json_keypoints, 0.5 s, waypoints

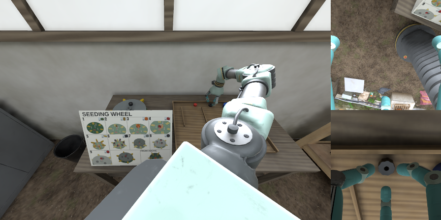R 209 -783 875, 0 0 -100, -98 -18 0, 39, tips 0 -28 147, 24 14 147, -24 14 146. L 496 190 1209, 0 0 -100, 0 -100 0, 142, tips 0 82 147, 71 -41 147, -71 -41 147. Base. Head -50 46. Camera 76 -64 1444, 44 -53 -72, -77 -64 0
{"right": {"points": [208.9, -783.0, 994.6, 237.7, -777.6, 874.5, 179.5, -788.2, 874.6], "thumb": [0.0, -27.6, 146.6], "index": [23.8, 13.9, 146.9], "middle": [-23.8, 14.0, 146.2]}, "left": {"points": [495.9, 189.5, 1329.1, 495.8, 108.5, 1209.0, 495.8, 270.6, 1209.1], "thumb": [0.0, 82.0, 146.6], "index": [71.1, -41.1, 146.5], "middle": [-71.1, -41.0, 146.5]}, "base": [0.0, 0.0, 0.000], "head": [-0.873, 0.802]}

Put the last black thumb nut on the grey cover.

{"right": {"points": [209.9, -784.7, 968.5, 238.5, -779.7, 848.4, 180.3, -789.9, 848.6], "thumb": [0.0, -28.0, 146.5], "index": [24.3, 14.0, 147.0], "middle": [-24.0, 13.9, 146.1]}, "left": {"points": [496.3, 189.1, 1329.0, 496.2, 108.1, 1209.0, 496.2, 270.2, 1209.0]}, "base": [0.1, 0.0, 0.000]}
